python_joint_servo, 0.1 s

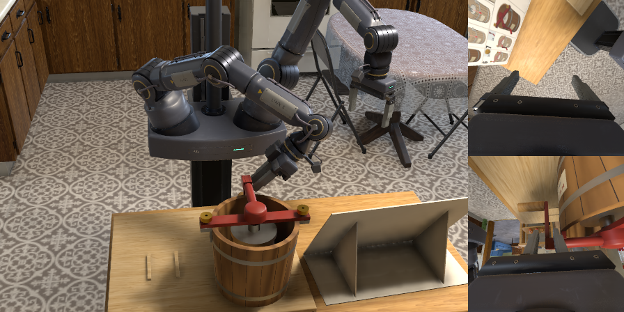R joints -43 79 -2 43 -43 107 -42, 502 57 225, 0 -71 -71, 100 0 0, 28. L joints 34 4 17 96 -21 75 -73, 374 401 345, -1 0 -100, -86 -51 0, 110. Torso joints 591. Base. Camera 1669 -175 1045, -84 13 -53, 14 99 2
right.servo_j([-0.757, 1.383, -0.039, 0.744, -0.742, 1.859, -0.725])
right.gripper.move(0.028)
left.servo_j([0.602, 0.073, 0.291, 1.679, -0.371, 1.301, -1.270])
left.gripper.move(0.110)
torso.move(0.591)
base.move(0.000, 0.000, 0.000)

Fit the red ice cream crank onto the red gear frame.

right.servo_j([-0.779, 1.295, -0.017, 0.806, -0.698, 1.863, -0.666])
left.servo_j([0.601, 0.072, 0.291, 1.680, -0.371, 1.301, -1.269])
